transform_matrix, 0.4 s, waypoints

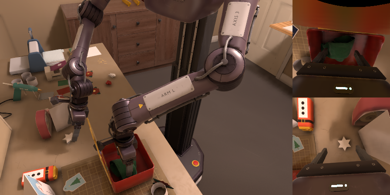R 525 -130 67, 32 -13 -94, -36 -93 0, 94. L 467 134 53, 2 -1 -100, -35 -94 0, 87. Base. Camera 748 505 747, -56 -53 -64, -70 71 2
right matrix: 0.874 -0.364 0.321 0.525 -0.342 -0.931 -0.125 -0.130 0.345 0.000 -0.939 0.067; gripper: 0.094
left matrix: 0.936 -0.351 0.023 0.467 -0.351 -0.936 -0.011 0.134 0.025 0.002 -1.000 0.053; gripper: 0.087
base: 0.000 0.000 0.000

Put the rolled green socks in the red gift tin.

right matrix: 0.875 -0.363 0.321 0.525 -0.342 -0.932 -0.122 -0.129 0.344 -0.003 -0.939 0.067
left matrix: 0.936 -0.351 0.028 0.467 -0.351 -0.936 -0.011 0.134 0.030 0.001 -1.000 0.025
